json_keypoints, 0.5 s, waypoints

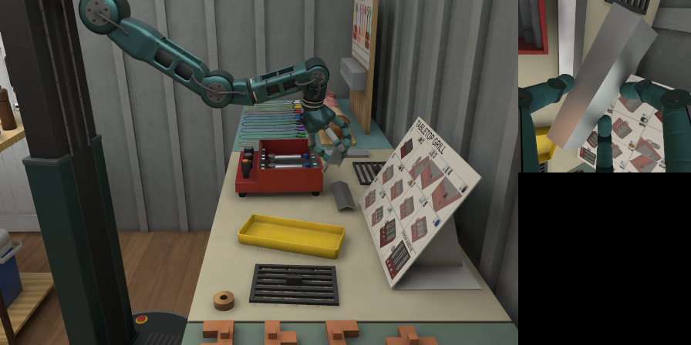R 678 133 168, 56 8 -82, 82 -20 54, 55, tips 0 -48 152, 25 15 150, -27 16 150. Base. Camera 718 -1116 627, -20 90 -39, 98 21 -3
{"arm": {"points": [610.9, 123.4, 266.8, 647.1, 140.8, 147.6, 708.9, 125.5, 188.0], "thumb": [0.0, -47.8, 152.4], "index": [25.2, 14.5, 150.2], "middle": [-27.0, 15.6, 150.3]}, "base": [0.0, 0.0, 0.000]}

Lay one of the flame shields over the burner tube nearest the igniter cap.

{"arm": {"points": [580.7, 189.6, 283.6, 608.2, 197.4, 163.2, 646.2, 155.4, 184.4], "thumb": [0.0, -33.7, 149.8], "index": [17.4, 10.7, 147.1], "middle": [-19.5, 10.9, 147.6]}, "base": [0.1, 0.0, 0.000]}
